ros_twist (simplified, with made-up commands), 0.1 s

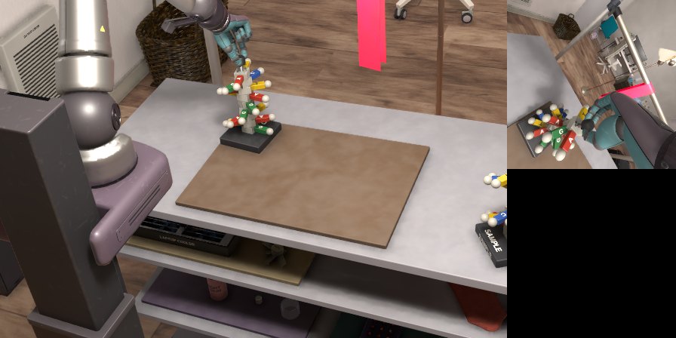R 618 -7 246, 8 -28 -96, 95 31 -1, 16, tips 16 32 124, 24 63 125, 6 63 125, -10 43 56, -22 41 51. Base. Camera -837 -837 1176, 69 40 -60, 42 -90 -12

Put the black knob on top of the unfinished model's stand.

twist: {linear: {x: -0.002, y: -0.002, z: -0.014}, angular: {x: 0.00, y: 0.00, z: 0.00}}
gripper: {position: 0.002}
thumb: {thumb_x: 0.000, thumb_y: 0.000, thumb_z: 0.000}
index: {index_x: 0.000, index_y: 0.000, index_z: 0.000}
middle: {middle_x: 0.000, middle_y: 0.000, middle_z: 0.000}
ring: {ring_x: 0.000, ring_y: 0.000, ring_z: 0.000}
little: {little_x: 0.000, little_y: 0.000, little_z: 0.000}
cmd_vel: {linear: {x: 0.000, y: 0.000}, angular: {z: 0.00}}
